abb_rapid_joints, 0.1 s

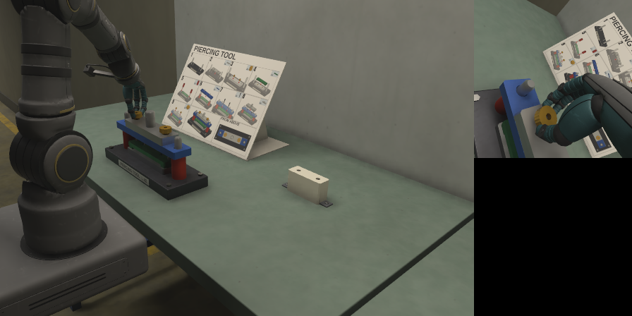R joints -17 3 29 118 -20 24 27, 373 307 147, -1 0 -100, 83 56 -1, 22, tips 11 22 104, 21 56 106, 5 57 105. Torso joints 545. Base. Camera -134 -709 500, 60 70 -40, 77 -64 2
MoveAbsJ [-16.7,3.4,29.2,117.7,-20.0,24.5,27.4], vmax, fine, tool0;
g_MoveTo 22.5;
Set_thumb [11.2,21.7,104.2];
Set_index [21.1,56.1,105.8];
Set_middle [5.2,57.4,105.2];
Set_torso [544.7];
Set_base [0.0,0.0,0.0];

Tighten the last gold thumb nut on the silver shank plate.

MoveAbsJ [-27.3,7.3,27.5,113.5,-46.4,42.3,77.1], vmax, fine, tool0;
g_MoveTo 7.7;
Set_thumb [15.4,34.5,101.3];
Set_index [18.7,46.3,102.8];
Set_middle [5.1,48.8,102.3];
Set_base [-0.1,-0.1,0.0];
